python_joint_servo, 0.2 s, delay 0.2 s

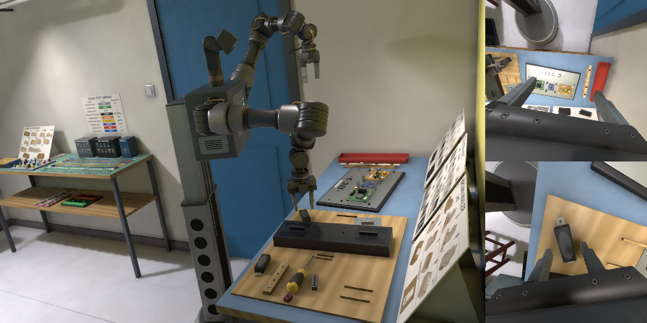R joints 89 18 -123 124 -62 -18 -91, 365 -156 60, 0 0 -100, 98 21 0, 53. L joints 157 32 -129 109 -77 51 128, 430 290 509, 0 0 -100, 44 90 0, 110. Torso joints 812. Base. Camera 483 -1620 738, -21 93 -30, 97 18 -15
right.servo_j([1.558, 0.312, -2.147, 2.170, -1.077, -0.322, -1.580])
right.gripper.move(0.053)
left.servo_j([2.732, 0.550, -2.260, 1.905, -1.340, 0.889, 2.229])
left.gripper.move(0.110)
torso.move(0.812)
base.move(0.000, 0.000, 0.000)

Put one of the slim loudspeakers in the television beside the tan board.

right.servo_j([1.509, 0.312, -2.162, 2.123, -1.059, -0.353, -1.624])
right.gripper.move(0.043)
left.servo_j([2.731, 0.550, -2.260, 1.904, -1.340, 0.890, 2.228])
